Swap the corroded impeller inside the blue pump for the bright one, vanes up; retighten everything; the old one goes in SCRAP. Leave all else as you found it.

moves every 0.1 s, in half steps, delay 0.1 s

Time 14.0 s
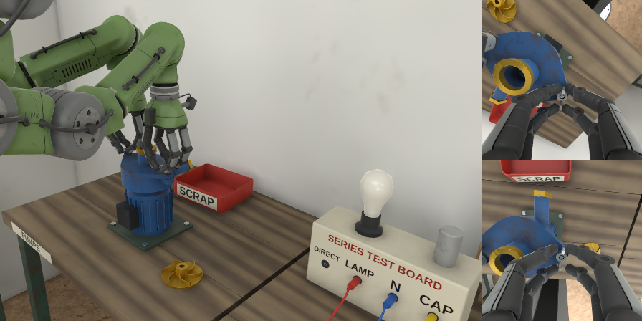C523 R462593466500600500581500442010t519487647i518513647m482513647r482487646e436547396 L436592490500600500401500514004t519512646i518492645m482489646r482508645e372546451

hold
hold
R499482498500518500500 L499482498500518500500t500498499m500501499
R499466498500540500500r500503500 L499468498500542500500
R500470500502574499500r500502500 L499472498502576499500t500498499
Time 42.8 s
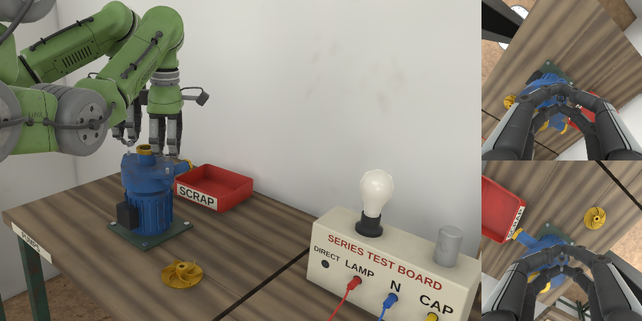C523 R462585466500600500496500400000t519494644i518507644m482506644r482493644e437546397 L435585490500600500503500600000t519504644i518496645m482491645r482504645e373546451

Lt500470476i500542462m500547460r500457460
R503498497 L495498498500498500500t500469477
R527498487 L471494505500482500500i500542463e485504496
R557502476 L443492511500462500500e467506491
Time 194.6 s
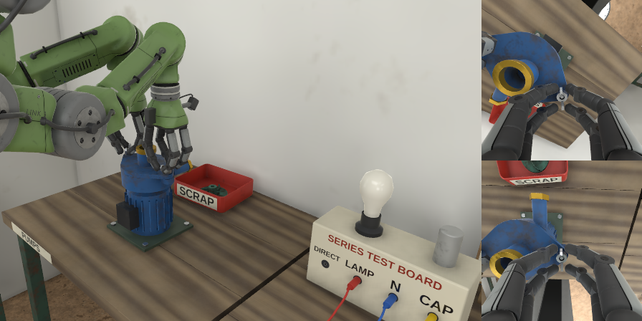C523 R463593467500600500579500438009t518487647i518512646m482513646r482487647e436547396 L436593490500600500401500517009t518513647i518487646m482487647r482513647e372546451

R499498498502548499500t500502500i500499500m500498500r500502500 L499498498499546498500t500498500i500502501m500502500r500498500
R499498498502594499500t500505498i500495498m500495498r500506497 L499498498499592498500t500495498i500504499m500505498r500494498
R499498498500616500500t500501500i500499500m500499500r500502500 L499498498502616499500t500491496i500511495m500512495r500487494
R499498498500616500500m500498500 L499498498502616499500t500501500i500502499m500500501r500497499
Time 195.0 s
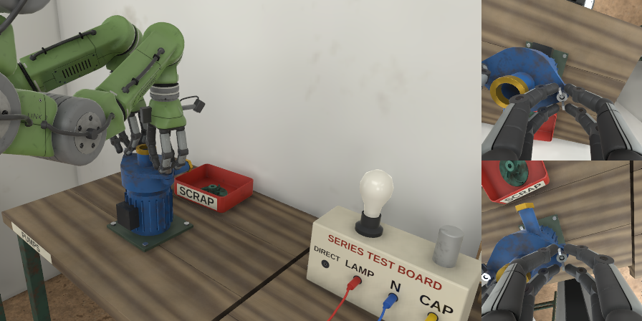C523 R462593466500600501547500412005t518488647i518510646m482512646r482490646e436549396 L436592490500600500416501554005t518509646i518488647m482490646r482512647e372548451

R499498498500616500500t500501500i500501501 L499498498500616500500t500503502i500500501m500497502
R499500498500618500500e502506504 L499498498500616500500t500504502i500499501m500495502
R499500498500618500500t501502499e501498502 L499498498500618500500t500501501i500500501m500498501e503508503
R499500498500616500500t501502499m500497499e501498502 L499500498502618499500m500499500r500499500e500500500
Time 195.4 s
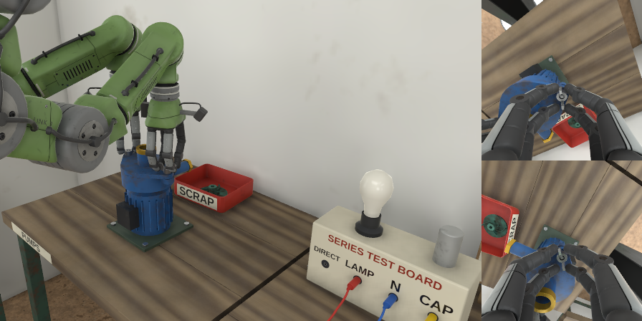C523 R462593466500600500467500406007t518488647i518511646m482513647r482489647e437552397 L436592490501600500483500599007t518511647i518488647m482489647r482512647e372551451

R499498498500616500500e501502502 L499500498502618499500e500496500
R499500498500618500500t500503499m500497499e501500502 L499500498500618500500
R499500498500618500500e501500502 L497500499501618502500r500498500e503502501
R499500498500618500500m500497499e501502502 L499500498502618499500i500503499e500498500
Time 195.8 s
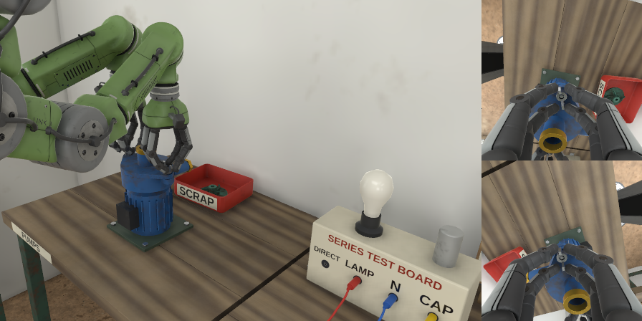C523 R462593466500600500413500450006t519488647i518511646m482512647r482489647e437552397 L436592490500600500552500585008t518511647i518487648m482489647r482512647e373552451

R499498498500618500500e500498500 L499500498502618499500
R499498498501618502500t500500499i500502500m500499499r500498500 L499500498500616500500t500502499i500502498m500498500r500500499
R499498498501618502500t500499499e499498498 L497498499500618500500
R499496498500608500500t500499499e500490500 L500496500500606500500
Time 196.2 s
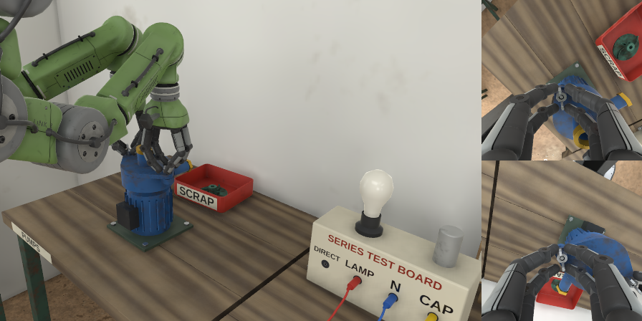C523 R462593466500600500409500540007t519488646i518512646m482512647r482488647e437553397 L436593490500600500600500509009t518512647i518487647m482488647r482512647e373553452

R499482498500554500500m500499499 L500482500502554499500i500501499
R499468498500488500500 L499468498500488500500i500502499
R499472498500430500500 L498472496500430500500
R497490497500398500500t500499501m500500501 L497488497500398500500i500501500r500501500
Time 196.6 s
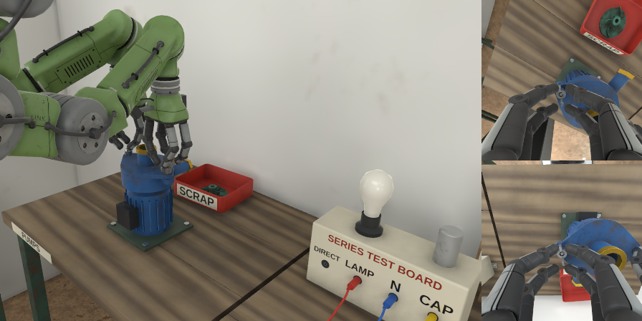C523 R463589466500600500420500560009t519488646i518513646m482512646r482487647e437550397 L436589490500600500599500486009t518513646i518488646m482487647r482512646e374553452

R497498499500384500500m500501501 L498498496500384500500i500499500
R497500499500380500500e499490498 L500500500500380500500
R499498498502378499500e500500500 L500500500500378500500e498484501
R499500498502380499500e501506502 L497500499500380500500
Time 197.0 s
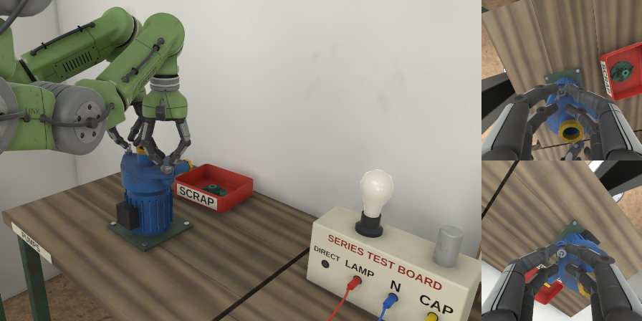C523 R462588466500600500401500483010t519487647i518513646m482513647r482487647e437545396 L436588490500600500578500562010t518513646i518487646m482487647r482513646e373547451

R499500498500380500500e500508500 L497500497500380500500e497492497
R499498498499380498500 L499498498500380500500
R499498498500380500500e500496500 L499500498500380500500e501498502
R497498499500380500500e500496500 L499498498500380500500e501504502
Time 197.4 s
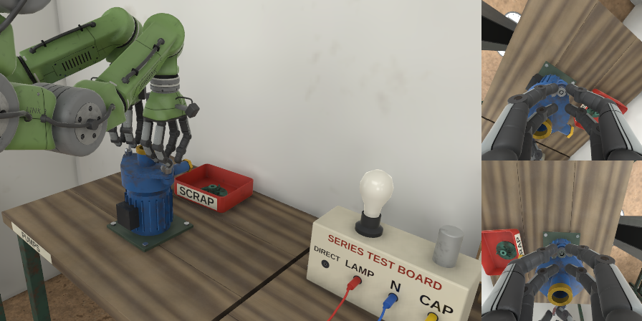C523 R462588466500600500448500415010t519487647i518513646m482513647r482487647e437546396 L436588490500600500505500600010t518513646i518487646m482487647r482513646e372545451

R499498498500380500500e500500500 L499498498500380500500e501504502
R499498498502378499500e500502500 L499498498500380500500e500496500
R499500498502380499500e500502500 L499500498500380500500e500498500
R499502498500384500500e500502500 L497502499500384500500e500506500
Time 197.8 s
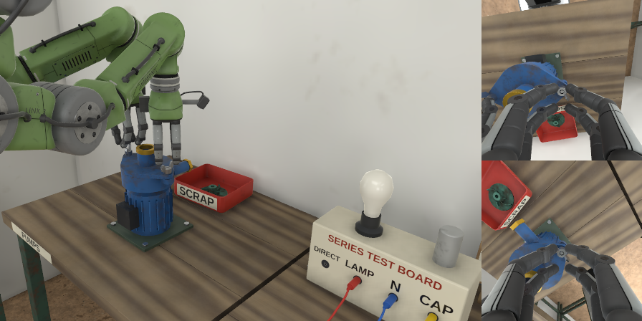C523 R462588466500600500529500404010t519487647i518513646m482513647r482487647e437545396 L436588490500600500428500570010t518513646i518487646m482487647r482513646e372545451

R497516499500408500500 L497514499499408498500
R497528499500444500500t500502500i500498500m500498500r500502500 L497530499500444500500t500498500i500501500m500502500r500498500
R497524499500512500500t500505498i500494497m500493497r500507497 L499524498500512500500t500497499i500504499m500506498r500495498
R499510498500576500500t500510496i500485494m500484493r500516493 L499510498500576500500t500489495i500516493m500517492r500483492
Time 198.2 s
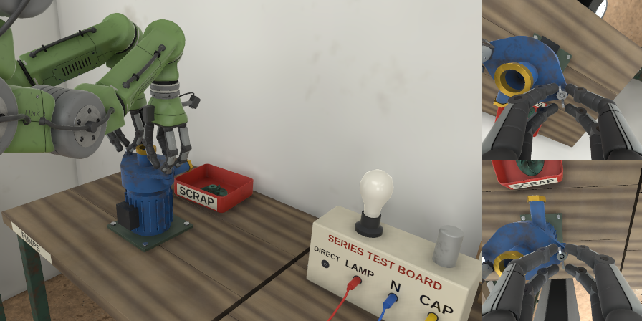C523 R462591466500600500574500433009t519487647i518513646m482513647r482487647e436547396 L435591490500600500403500523009t518513646i518487646m482487647r482513646e372546451

R499502498500612500500t500511495i500484493m500482492r500517492 L499500498500610500500t500482491i500527486m500527485r500472485
R499498498500618500500i500489495m500486493r500512494 L499498498500618500500t500483491i500527484m500525485r500472484
R499498498500618500500t500507496i500492496m500488494r500510495 L499498498502618499500t500490495i500518491m500518491r500480490
R499498498500618500500t500506497i500493497m500489495r500509496e502510504 L499498498502618499500t500491496i500517492m500516492r500482491e503510501
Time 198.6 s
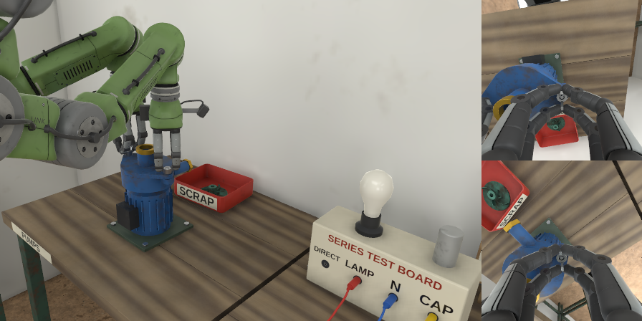C523 R462593466500600500508500400000t519491645i518506644m482509645r482493644e437551397 L436593490500600500445500583000t518507644i518492644m482494644r482508644e372550451

R499498498500618500500i500494497m500490496e500498500 L499498498500618500500t500492496i500516492m500515492
R499498498500618500500t500507497i500492496m500488495r500510495 L499498498500618500500i500515492m500515492r500484492e503498503
R499498498500618500500t500508497i500491496r500512495e501502502 L500498500500618500500t500493496i500514493m500513493e500494500
R499498498500618500500e501498502 L500498500500618500500t500494497i500513494m500513494r500486493
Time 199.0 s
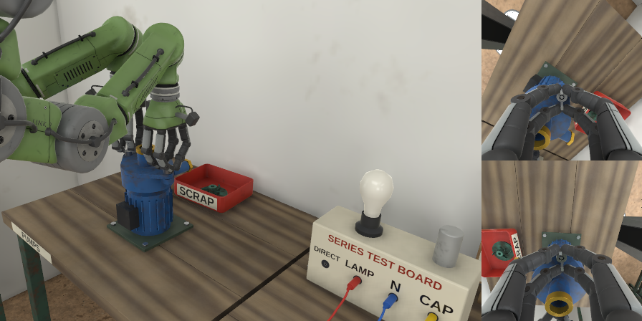C523 R462593466500600500440500420000t519490645i518506644m482509645r482493645e437552397 L436593490500600500514500599000t518507644i518492645m482494644r482508645e373552451

R499498498500618500500m500487494e500496500 L500498500502618499500e501500502
R499498498500618500500t500507497i500492496m500488495r500510495e501500502 L500498500502618499500e499496498
R499500498500618500500t500505498i500494497m500490496r500508496e501500502 L500498500500618500500i500514493m500514493
R499500498500616500500t500503498i500496498m500493497r500506497e501500502 L500498500500616500500t500495498i500511495m500511495r500489495e506506504
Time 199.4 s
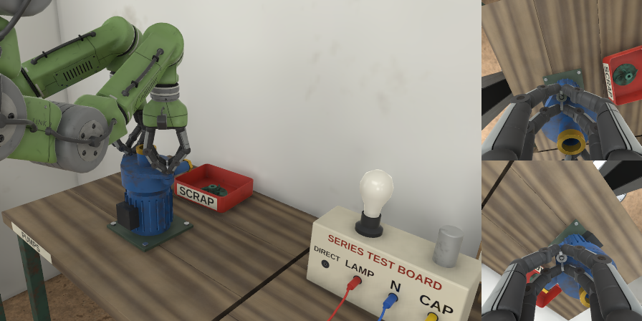C523 R462593466500600500400500501000t519491645i518506644m482509646r482494645e437552397 L435593490500600500588500548000t518507644i518492645m482493644r482508645e372551451

R499498498500618500500t500501499i500498499m500498499r500502499e501500502 L500498500500618500500t500498500i500504499m500504499r500496499e503500501
R499500498500610500500t500499500i500501500m500501500r500499500 L500498500502610499500t500501500i500499500m500499500r500501500
R499500498500572500500e501500502 L500498500499572498500
Rr500499500 L500500500499530498500r500499499
